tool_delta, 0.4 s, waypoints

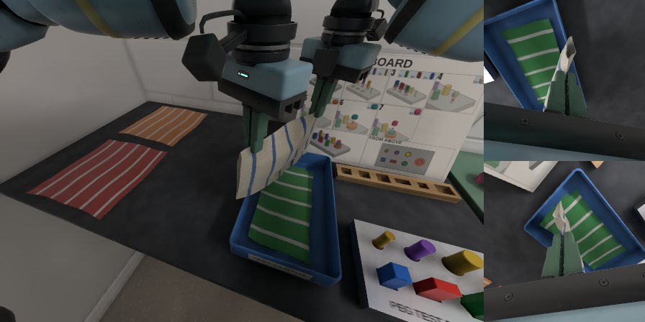R 161 163 334, -1 100 1, 64 2 -76, 2. L 19 163 216, -1 100 0, -66 0 75, 2. Base. Head 6 43. Camera 361, 0 68 73, 100 0 0

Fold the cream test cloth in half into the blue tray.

R497515500500500468501 L496436501501500467501
